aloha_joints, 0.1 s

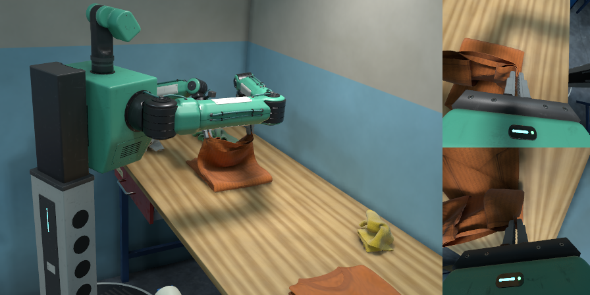R joints 90 28 -90 81 82 -103 -15, 670 -190 980, -4 -27 -96, 92 -38 7, 6. L joints 67 17 -68 99 93 -78 -38, 496 -105 981, -25 -56 -79, -91 41 0, 6. Torso joints 628. Base. Camera -991 -1295 1696, 74 56 -37, 62 -78 6
[1.171, 0.295, -1.180, 1.729, 1.621, -1.359, -0.671, 0.06, 1.564, 0.481, -1.571, 1.406, 1.426, -1.805, -0.258, 0.05, 0.628, 0.000, 0.000, 0.000]

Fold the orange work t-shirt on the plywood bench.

[1.215, 0.246, -1.181, 1.729, 1.632, -1.359, -0.608, 0.07, 1.602, 0.554, -1.558, 1.470, 1.467, -1.816, -0.269, 0.07, 0.629, 0.000, 0.000, -0.001]
